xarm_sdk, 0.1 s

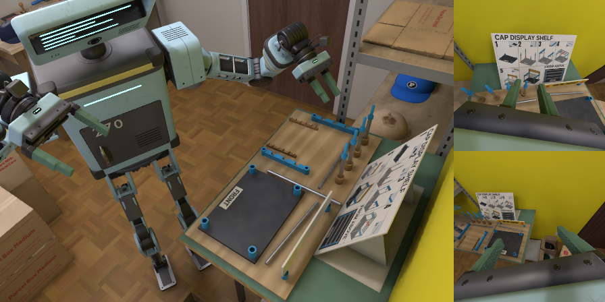R 447 -101 510, 61 56 -57, 70 -71 5, 110. L 406 563 332, 78 12 -61, 11 -99 -5, 34. Base. Camera 1010 -37 937, -66 27 -70, 47 88 -10
right.set_servo_cartesian([446.7, -100.6, 509.9, 174.7, -55.4, 48.9])
right.set_gripper_position(850)
left.set_servo_cartesian([406.1, 563.4, 331.9, -175.8, -52.1, 3.1])
left.set_gripper_position(266)
base.move(0.0, 0.0, 0.0)

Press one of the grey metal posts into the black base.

right.set_servo_cartesian([446.9, -100.5, 509.7, 174.7, -55.4, 48.9])
left.set_servo_cartesian([413.4, 579.4, 281.2, -176.8, -50.5, 9.0])
